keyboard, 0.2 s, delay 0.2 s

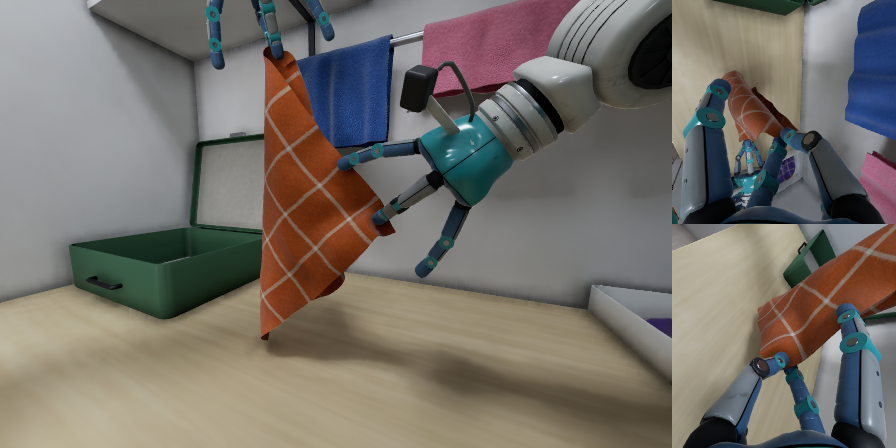R 55 29 277, -65 59 48, 49 -16 86, 0, tips 0 -3 124, 75 0 122, 0 5 127, -76 0 122. L -79 -187 345, 21 85 48, -36 -39 85, 0, tips 0 4 123, 76 0 121, 0 -3 127, -75 0 122. Base. Head 8 8. Camera 1055, 0 14 99, 100 0 0

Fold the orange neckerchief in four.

R> d17 r26 w8 k2 q1 l6 L> a8 f1 w8 k2 q6 l3
